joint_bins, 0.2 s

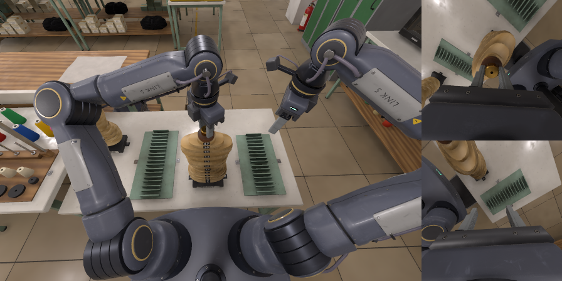R joints 64 34 113 101 138 -100 -13, 359 -208 420, 7 14 -99, 88 -47 0, 66. L joints 6 51 86 93 126 -105 -155, 361 1 384, 0 0 -100, -85 -53 0, 31. Torso joints 535. Base. Camera 45 -4 789, 56 -2 -83, -3 -100 0

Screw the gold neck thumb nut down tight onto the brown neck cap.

128 128 128 128 128 128 128 152 128 128 128 127 129 128 128 94 128 128 128 128
